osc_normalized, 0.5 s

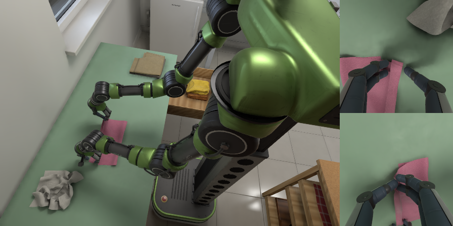R 578 -119 209, -17 1 -98, -98 1 17, 0, tips 0 -5 142, 12 7 144, -12 7 145. L 579 113 160, -4 0 -100, 100 1 -4, 32, tips 0 25 146, 12 -24 147, -12 -24 146. Base. Camera 214 471 1190, 0 -58 -82, -99 -14 9

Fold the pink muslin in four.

[0.000, 0.000, 0.000, 0.000, 0.000, 0.000, 1.00, 0.000, 0.000, 0.000, 0.000, 0.000, 0.000, 0.000, 0.000, 0.000, 0.029, 0.001, -0.009, 0.000, 0.000, 0.000, 0.79, 0.000, -0.081, -0.026, 0.000, 0.058, -0.011, 0.000, 0.057, -0.014, 0.000, 0.000, 0.000]
